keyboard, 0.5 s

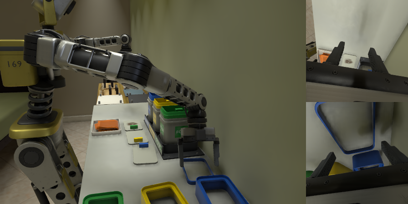R 159 407 667, 3 91 -41, 100 0 6, 110. L -164 205 1377, 0 100 0, 98 0 22, 58. Base. Camera 457, 0 27 96, 100 0 0

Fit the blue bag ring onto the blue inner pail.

R> f28
